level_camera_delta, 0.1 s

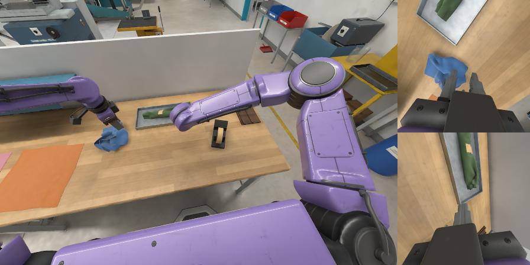R -72 483 428, -12 74 66, -13 -67 73, 0. L -367 472 377, -1 99 14, 60 11 -79, 31. Base. Head -10 55. Camera 621, 0 82 57, 100 0 0

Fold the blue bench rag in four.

R500500500500500500501 L475502508498475495500 B500500500
